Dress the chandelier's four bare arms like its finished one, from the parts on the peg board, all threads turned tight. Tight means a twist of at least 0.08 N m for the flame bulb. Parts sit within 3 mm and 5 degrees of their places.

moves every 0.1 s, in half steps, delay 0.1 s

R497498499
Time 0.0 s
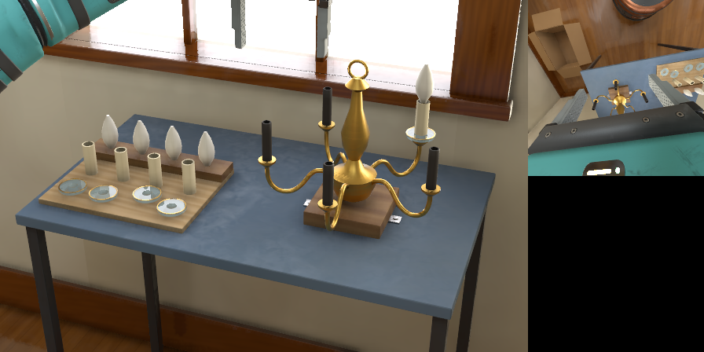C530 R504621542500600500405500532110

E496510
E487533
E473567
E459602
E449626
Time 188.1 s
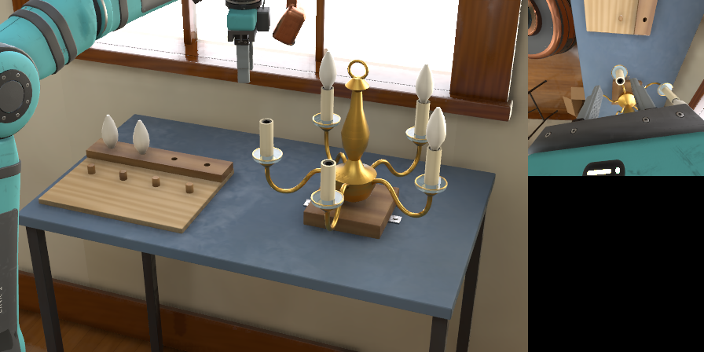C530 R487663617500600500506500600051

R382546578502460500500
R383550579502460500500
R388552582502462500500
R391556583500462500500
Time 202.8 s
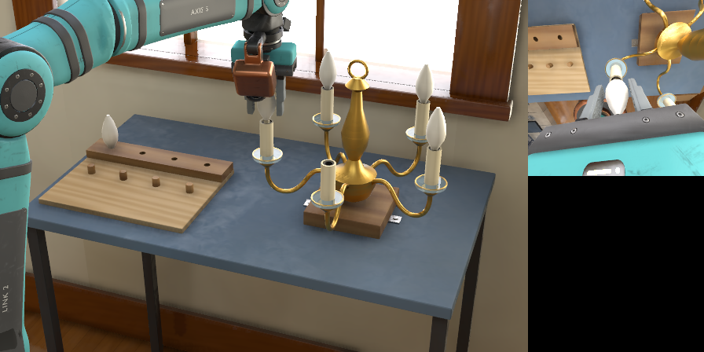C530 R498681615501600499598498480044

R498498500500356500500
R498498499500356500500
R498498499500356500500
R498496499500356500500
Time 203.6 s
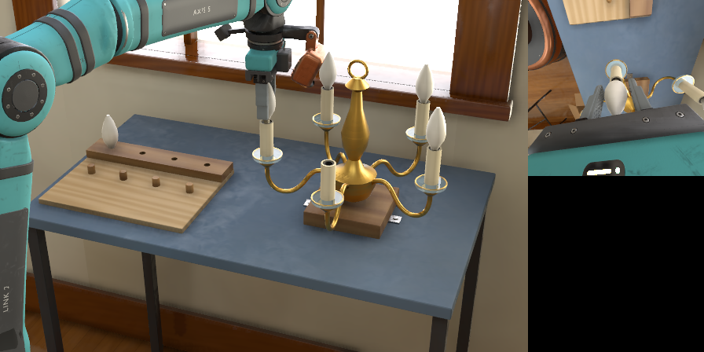C530 R498681616500600500514500599044

R498498498500354500500
R498498500500356500500
R496496498500356500500
R497496498500356500500
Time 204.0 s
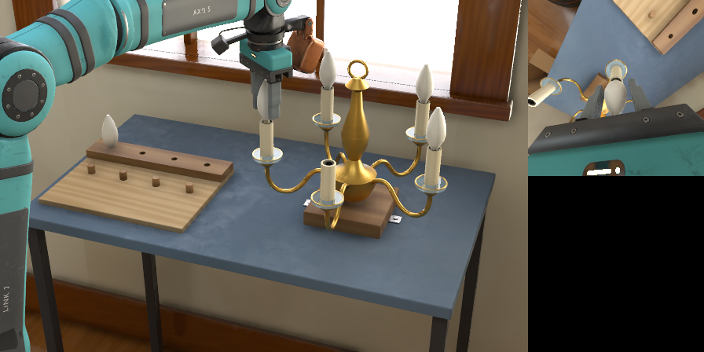C530 R498681616500600499440501580044

R497496497500356500500
R497498499500356500500
R497498499500356500500
R498498500500356500500
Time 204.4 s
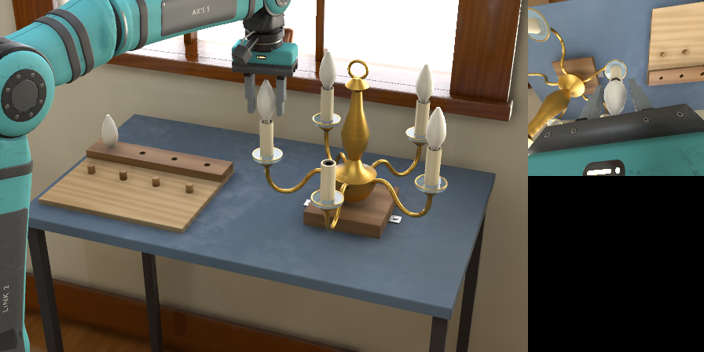C530 R498681616500600500401501516044

R498496498500356502500
R498496500500356502500
R498498499499356502500
R498498499500354500500
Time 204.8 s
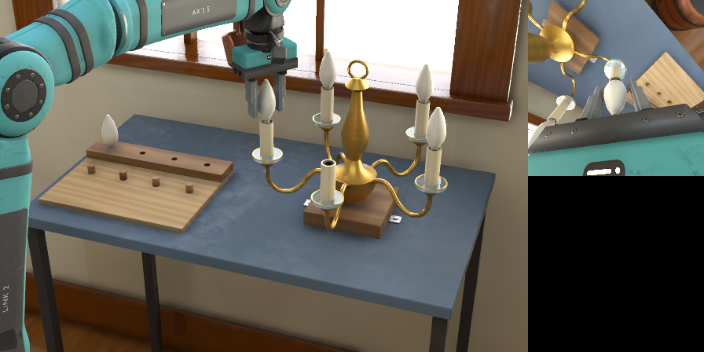C530 R498681616500600500418500442044

R499498499500354500500
R499496498500356500500
R497496499500356500500
R498498498500356500500
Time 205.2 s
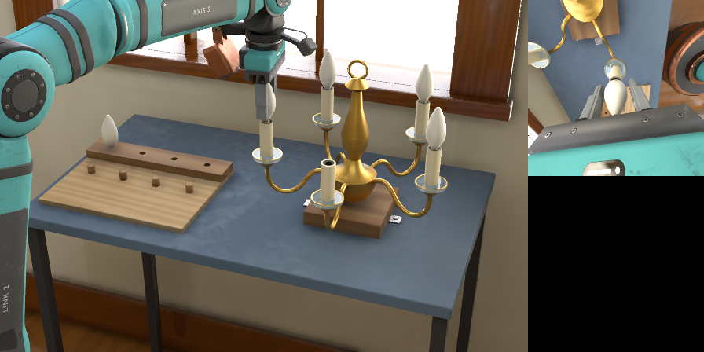C530 R498681616500600500483500402044

R496498498500362500500
R496498499500398500500
hold
hold
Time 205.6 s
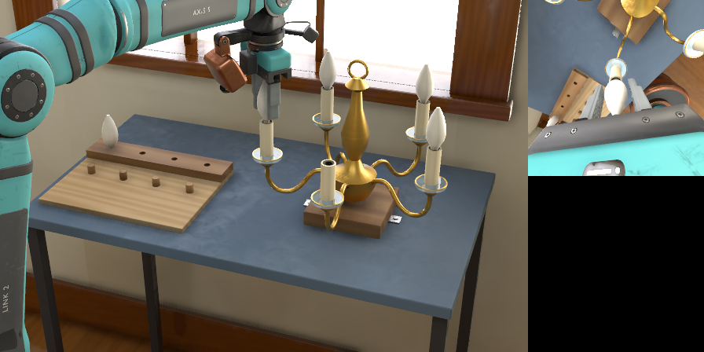C530 R498681616500600500553500415044

R498496499498494499487
hold
hold
hold
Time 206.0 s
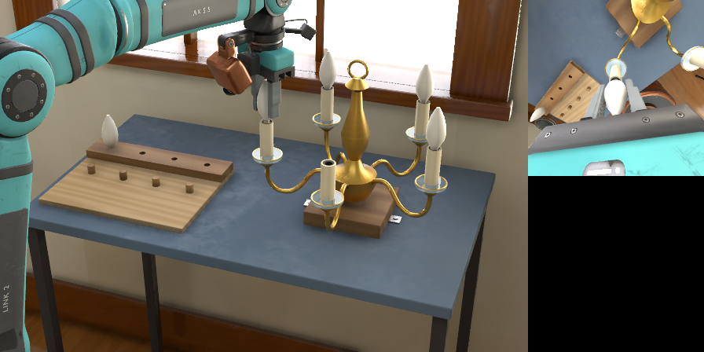C530 R498681616500600500561500421034

R497498500500508500500
R497498500500546500496
R497498500500590500500
R497498500501628498500
R498498499501646498500
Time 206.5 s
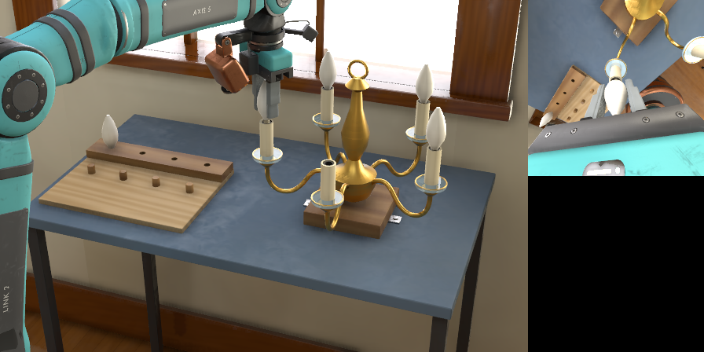C530 R498681616500600500553500415034

R498498499501654498500
R498498500500656500500
R498498498500656500500
R497498499502654499500
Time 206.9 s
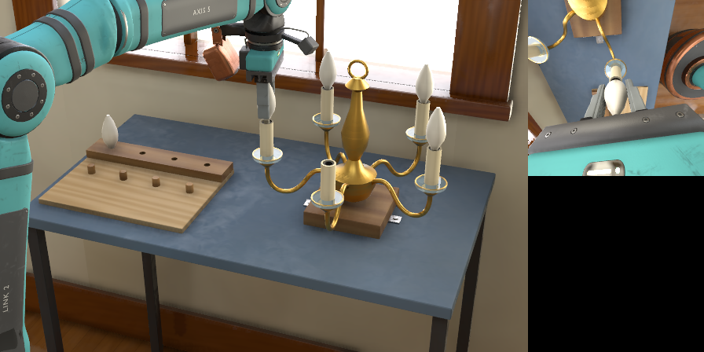C530 R498681616500600500469500405034

R497498499502654499500
R496498498501654499500
R497498498500654500500
R496498498500654500500
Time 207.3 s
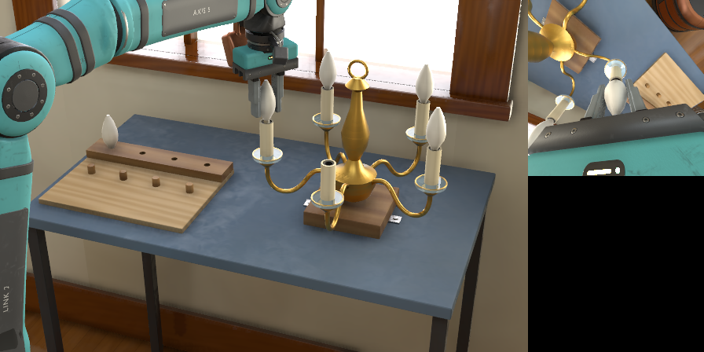C530 R498681616500600500409500458034

R496498499500654500500
R496498498500654498500
R496498499500654498500
R497498499500654500500
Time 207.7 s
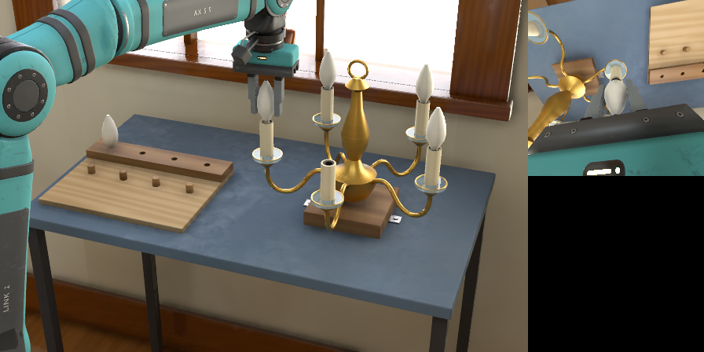C530 R498681616500600500408500538034

R496498498500656500500
R496498499501656499500
R497498498501656498500
R496498499500654500500
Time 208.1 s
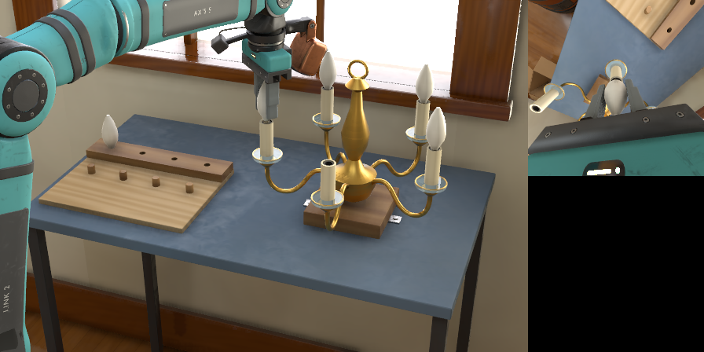C530 R498681616500600500466500594034

R496498499500654500500
R496498498500654500500
R496498499500654500500
R496498500500654500500
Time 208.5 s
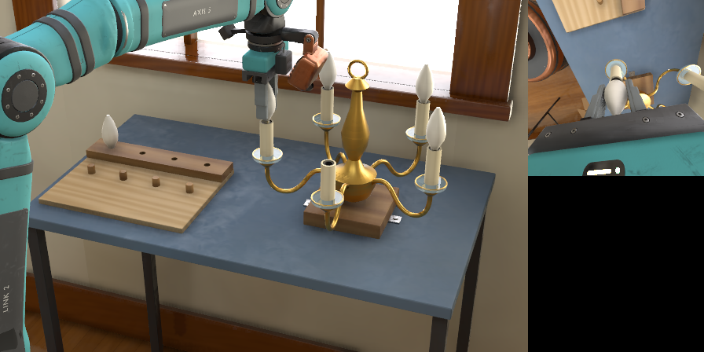C530 R498681616500600500547500588034

R494498499500654500500
R496498499500654500500
R496498500500654500500
R496498499500648500500
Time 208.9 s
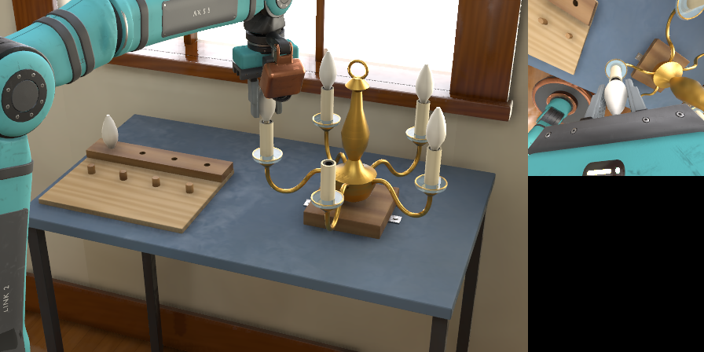C530 R498681616500600500597500526034

R496498500500608500500
R496498501500564500510
hold
hold
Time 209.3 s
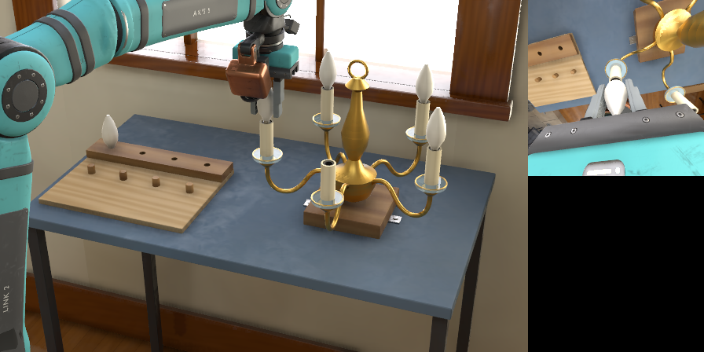C530 R498681616500600500592500462034

hold
hold
hold
hold
R499496498500454500500
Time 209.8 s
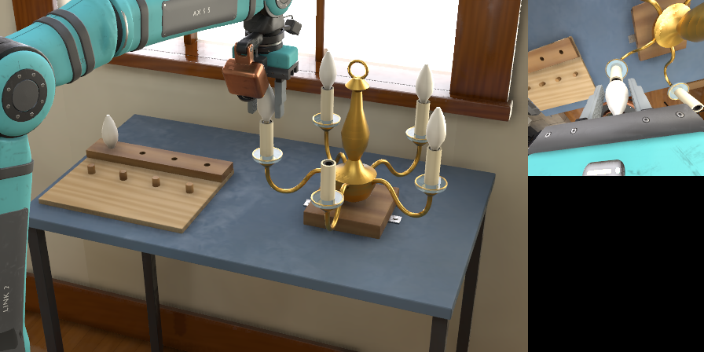C530 R498681616500600500591500458044

R497496499500408500500
R497496499500368500500
R498498499500352500500
R498498498500348500500
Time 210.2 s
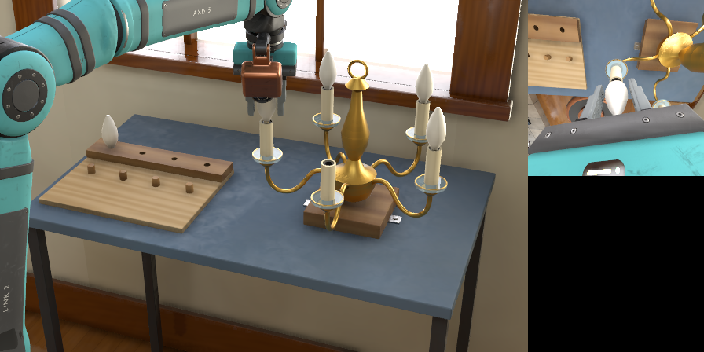C530 R498681616500600500600500502044

R498498498500346500500
R496496499500346500500
R497496498500346500500
R497496497500346500500
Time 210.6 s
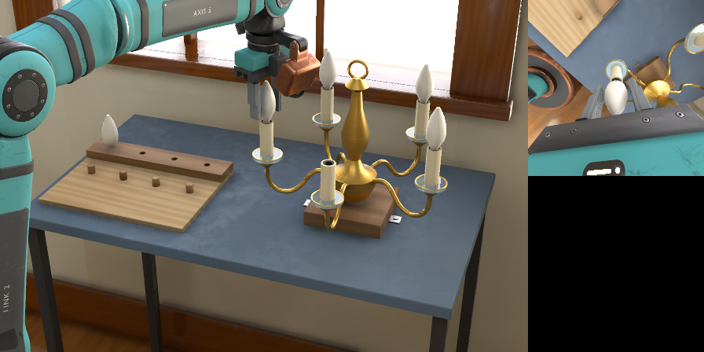C530 R498681616500600499566500575044

R499498498500346500500
R497498499500346500500
R498498498502346500500
R498498498502346500500
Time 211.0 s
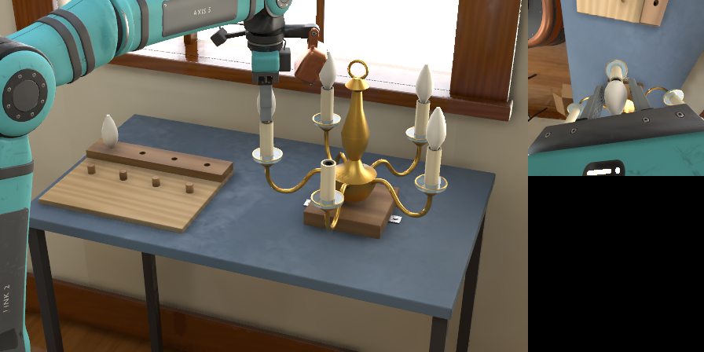C530 R498681616500600499500501600044

R498496498500344500500
R498496499500346500500
R497496500500346500500
R497498500500346500500
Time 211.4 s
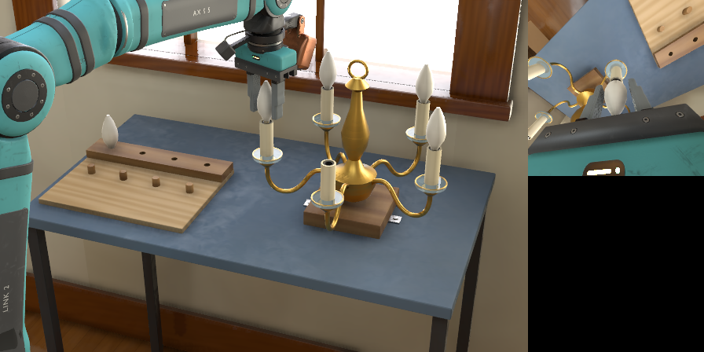C530 R498681616500600500420500559044

R497498499500346500500
R497498499500346500500
R498496498500346500500
R498496498500346500500
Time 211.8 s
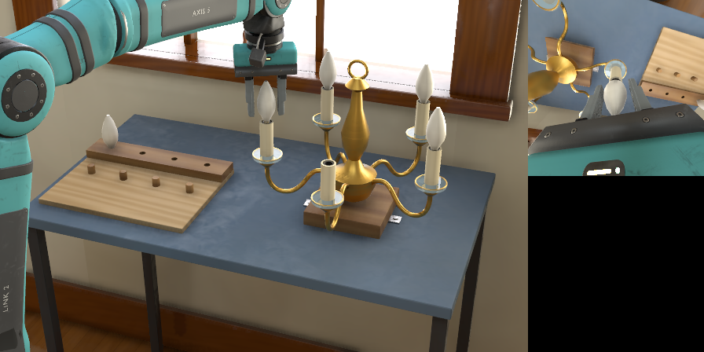C530 R498681616500600500402500481044

R499496498500346500500
R498498499500346500500
R498498499499346502500
R497498500498346501500
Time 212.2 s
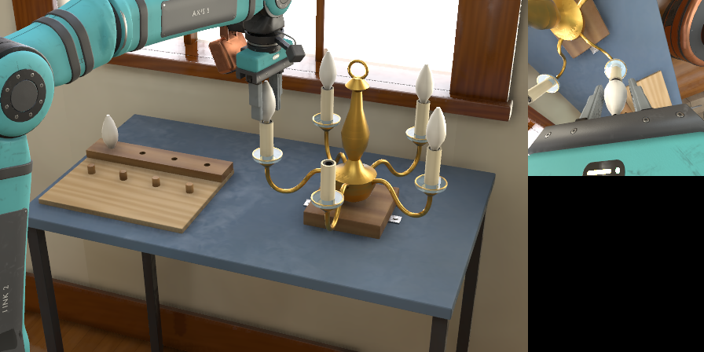C530 R498681616500600500447500415044

R497498499498346501500
R498498499500346500500
R498496498500352500500
R498496498500390500500
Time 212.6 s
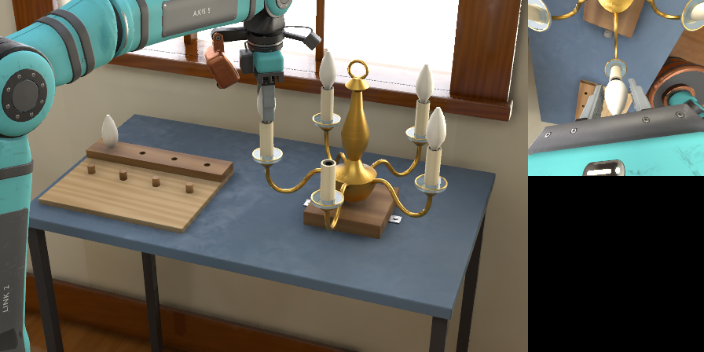C530 R498681616500600500527500404044

hold
hold
R496498499500494500487
hold
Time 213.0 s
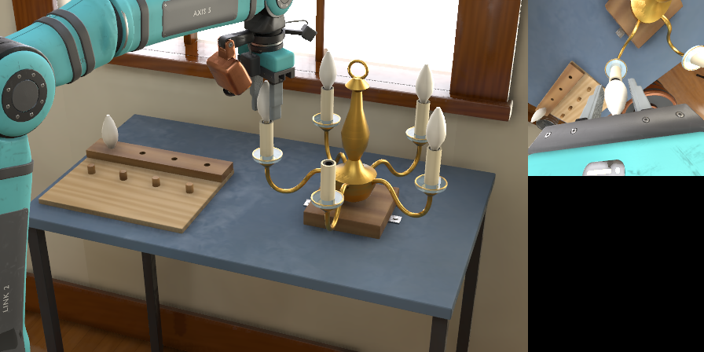C530 R498681616500600500560500420044

hold
hold
R497498500500508500500
R497498500500546500496
R497498500500590500500
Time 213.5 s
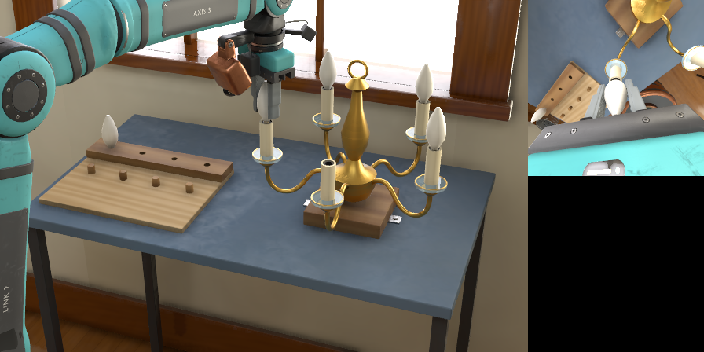C530 R498681616500600500559500419034

R498498499501628498500
R496498498501646498500
R496498499500654500500
R496498500500654500500
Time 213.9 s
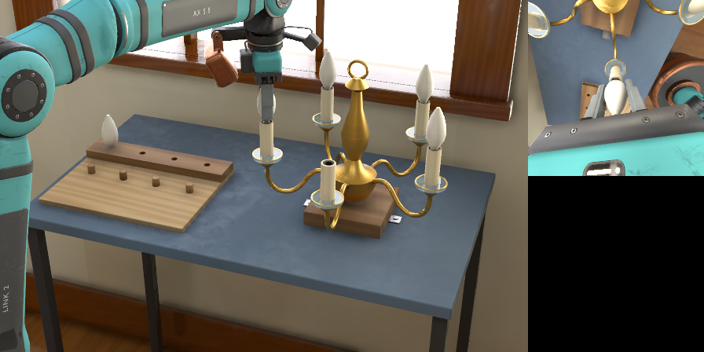C530 R498681616500600500500500400034

R496498498500654500500
R497498499500654500500
R497498499500654500500
R496498498500656500500
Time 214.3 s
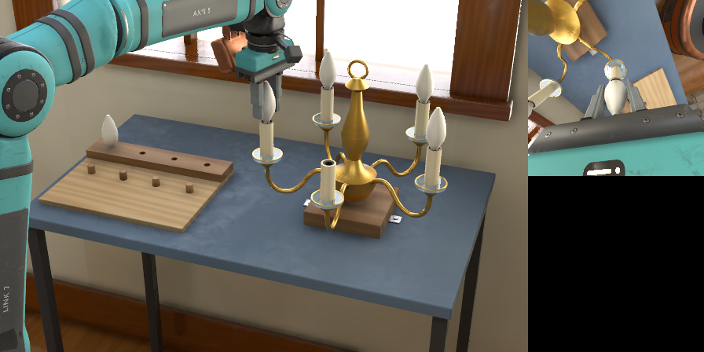C530 R498681616500600500426500433034

R496498499500656500500
R496498498500654500500
R496498499500654500500
R496498498500654500500
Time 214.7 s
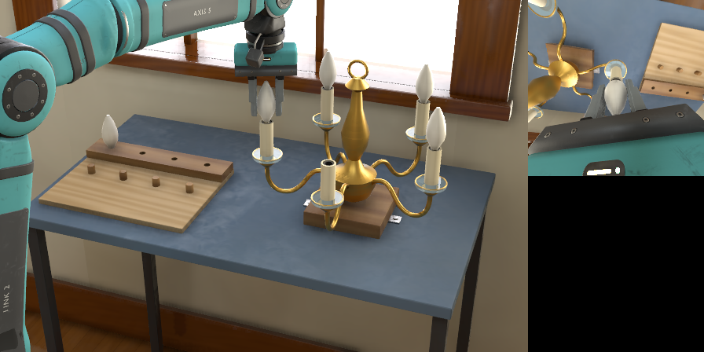C530 R498681616500600500400500509034

R496498499500654500500
R496498500502654499500
R496498498502654499500
R496498499500654500500
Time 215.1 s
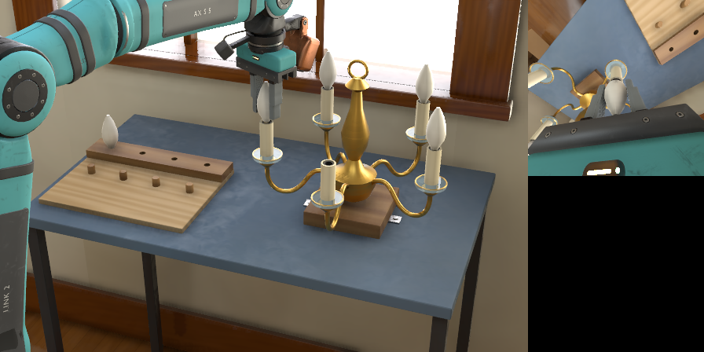C530 R498681616500600500439500579034

R496498500500654500500
R496498499500656500500
R496498499500656500500
R496498498500654500500
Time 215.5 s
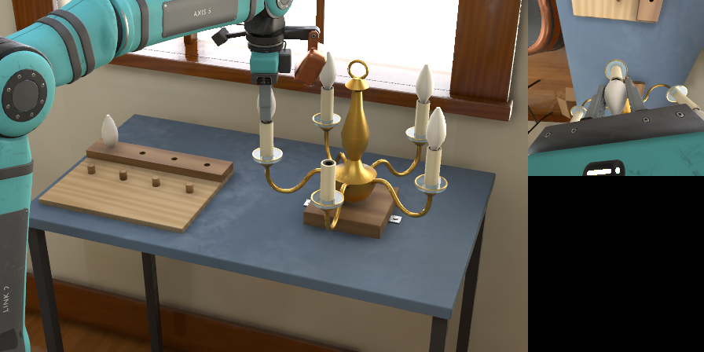C530 R498682616500600500518500598034

R496498499500654500500
R496498500500654500500
R496498498500654500500
R496498499500654500500
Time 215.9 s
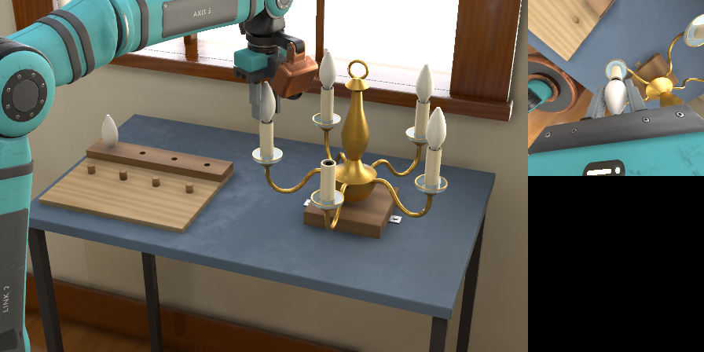C530 R498682616500600500585500553034

R496498500500654500500
R496498499500648500500
R496498500500608500500
R496498501500564500510
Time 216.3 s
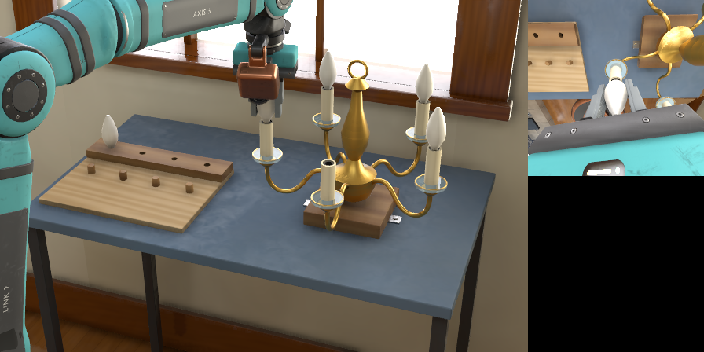C530 R498682616500600500597500475034

hold
R497498499
hold
hold
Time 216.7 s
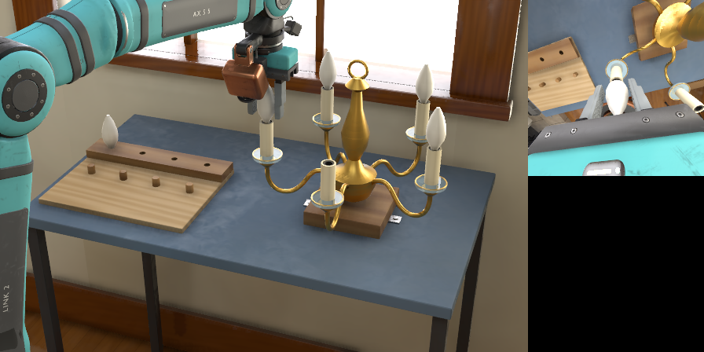C530 R498682616500600500591500458044

hold
R497496499500456500500
R497496499500412500500
R497496499500374500500
R498498499500360500500
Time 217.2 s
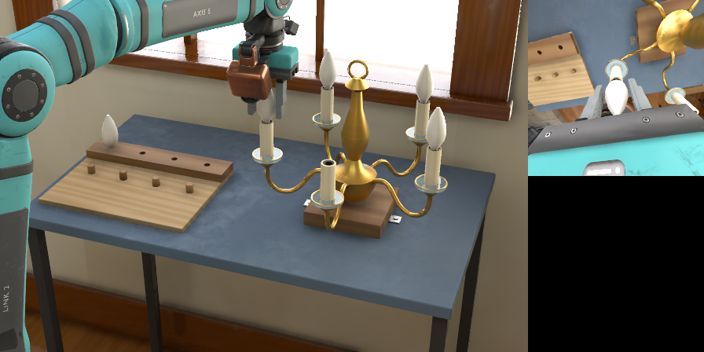C530 R498682616500600500596500473044

R498498498500356500500
R498498498500354500500
R498498499500354500500
R498496499501354498500
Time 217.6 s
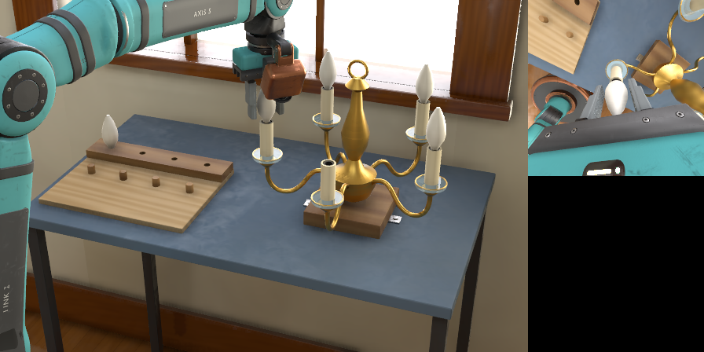C530 R498682616500600500589501547044

R498496499501354498500
R496496498502354499500
R496498497500354500500
R497498499500354500500
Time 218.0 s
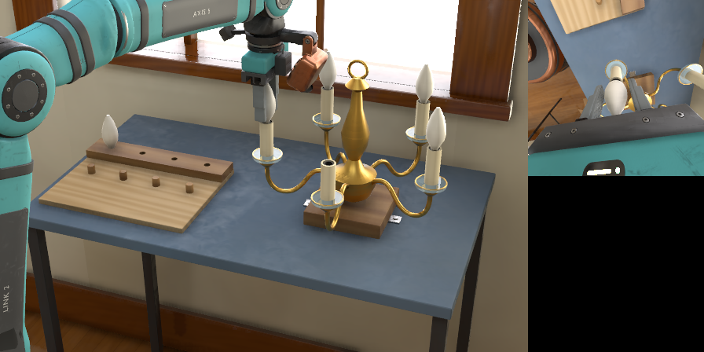C530 R498682616500600500530500595044

R498498498500354500500
R498496500500354500500
R498496499500354500500
R498496499500354500500
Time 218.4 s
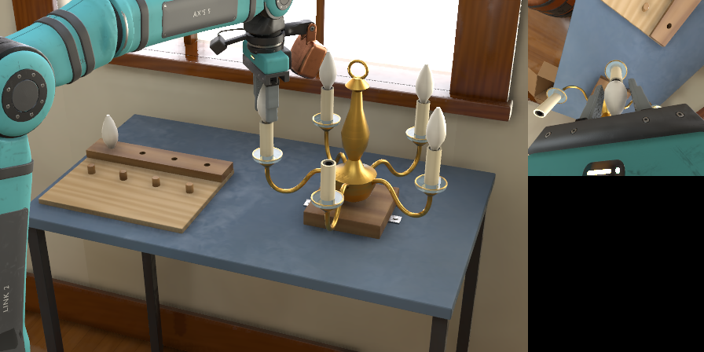C530 R498682616500600500454500589044

R498498499500354500500
R497498497500354500500
R496498497500354500500
R497496499500356500500
